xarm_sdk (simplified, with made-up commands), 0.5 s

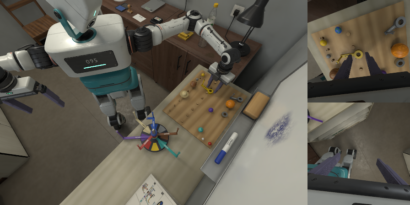R 283 -234 275, 0 0 -100, 0 -100 0, 128. L 229 616 54, 0 0 -100, 89 45 0, 46. Base. Camera 636 200 785, -47 5 -88, 19 98 -5
right.set_servo_cartesian([283.3, -233.7, 274.8, -180.0, 0.0, 0.0])
right.set_gripper_position(850)
left.set_servo_cartesian([228.9, 616.4, 54.5, 180.0, -0.1, 116.9])
left.set_gripper_position(303)
base.move(0.0, 0.0, 0.0)

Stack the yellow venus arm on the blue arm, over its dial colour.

right.set_servo_cartesian([283.3, -233.6, 274.8, -180.0, 0.0, 0.0])
left.set_servo_cartesian([229.3, 614.8, 31.2, 180.0, -0.1, 117.4])
left.set_gripper_position(38)
